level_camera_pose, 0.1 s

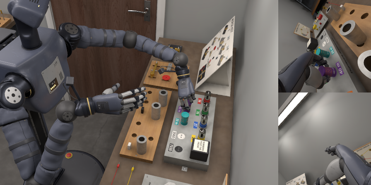R -34 685 781, 62 14 77, 77 -29 -57, 96, tips 15 -12 123, 21 106 124, 4 106 125, -13 107 122, -28 104 102. L 232 1032 1054, 34 94 -6, 13 1 99, 22, tips 14 -27 124, 25 -63 125, 6 -65 125, -10 -43 56, -22 -42 51. Base. Camera 1072, 0 67 74, 100 0 0
R492671445562514577577471443096t500500500i500500500m500500500r500500500l500500500 L558758514534594494513501599022t500500500i500500500m500500500r500500500l500500500 B500500500

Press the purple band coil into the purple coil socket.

R491671445562514577577471443096 L558764514533594495514500599007t509446466i494529486m498531483
